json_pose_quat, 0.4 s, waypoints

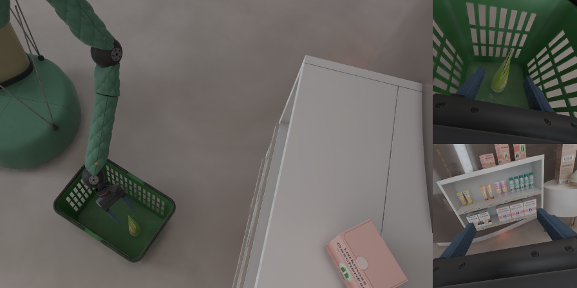R 674 -202 1098, 78 62 -11, 62 -78 2, 110. L 710 192 170, 77 21 -60, 27 -96 0, 70. Camera 1340 110 2193, -32 26 -91, 51 86 6
{"right": {"position": [0.674, -0.202, 1.098], "rotation": [0.214, -0.701, -0.249, -0.633], "gripper": 0.110}, "left": {"position": [0.710, 0.192, 0.170], "rotation": [0.060, -0.886, -0.120, -0.443], "gripper": 0.070}}

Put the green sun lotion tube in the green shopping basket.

{"right": {"position": [0.674, -0.201, 1.098], "rotation": [0.214, -0.701, -0.250, -0.633]}, "left": {"position": [0.680, 0.185, 0.305], "rotation": [0.060, -0.886, -0.120, -0.444]}}
